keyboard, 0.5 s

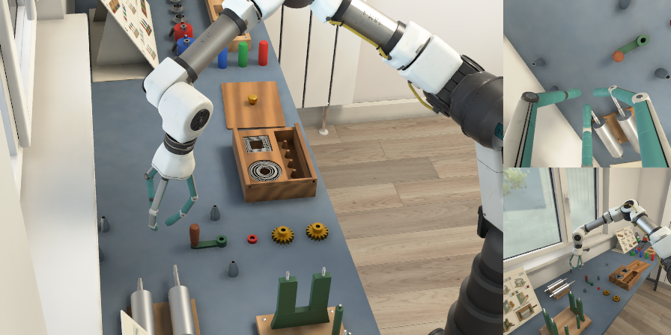R -155 1167 1204, -22 98 -2, 63 12 -77, 24, tips 0 -19 200, 16 9 199, -16 9 199. Base. Camera 1287, 2 64 76, 100 -3 0

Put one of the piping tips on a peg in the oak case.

> a97 f45 s3 k1 j5
